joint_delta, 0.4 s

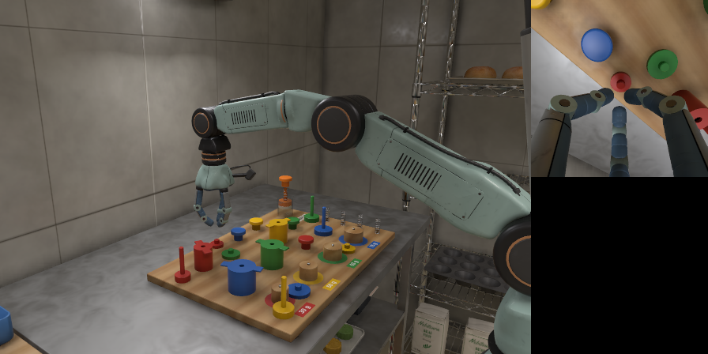R joints -4 47 42 -1 80 -107, 643 38 92, -1 -1 -100, -35 94 0, 15, tips 0 -17 146, 13 7 146, -14 8 146. Torso joints 160. Base. Camera -92 721 477, 62 -74 -26, -76 -64 0

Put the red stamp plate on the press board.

R499498511502487496503t500499500i502501501m498501500 B500500500
